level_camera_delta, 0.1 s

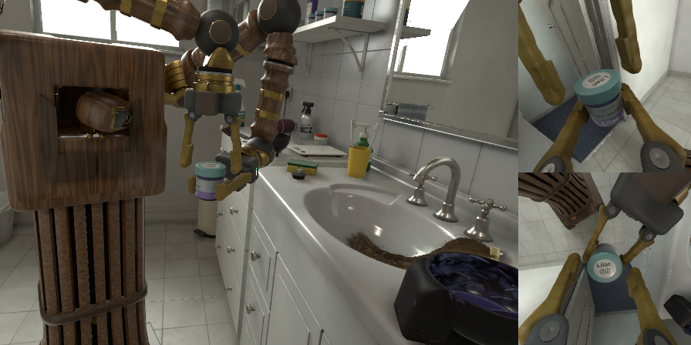R -71 149 571, 1 100 0, 99 -1 -16, 76. L -73 196 568, -42 14 -90, -91 0 42, 42. Camera 285, 2 27 96, 100 -9 0

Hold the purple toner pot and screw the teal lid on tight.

R486461493500500500500 L504500498500500500492
